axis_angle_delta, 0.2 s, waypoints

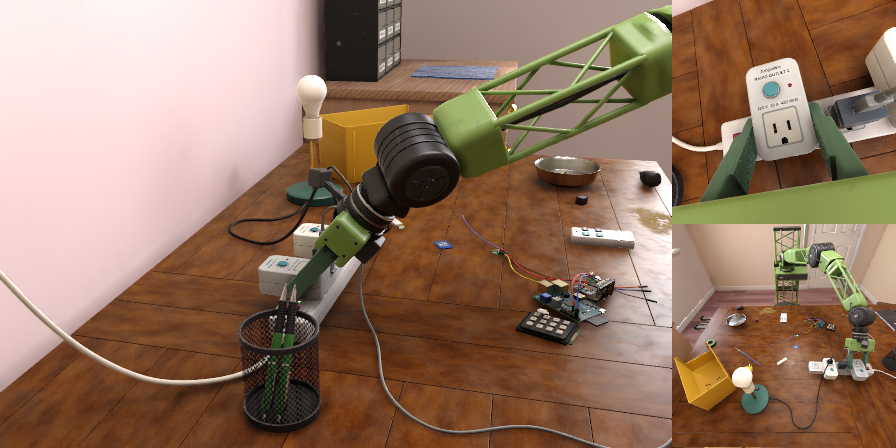R 1275 313 48, 64 -4 -77, -6 -100 0, 53. Base. Camera 1015 1091 453, 24 -90 -37, -97 -25 -2

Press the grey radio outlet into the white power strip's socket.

position: 0.0 0.0 -0.1; rotation: -0.87 -0.48 0.15 0.4; gripper: 6.8
base: 0.0 0.0 0.0
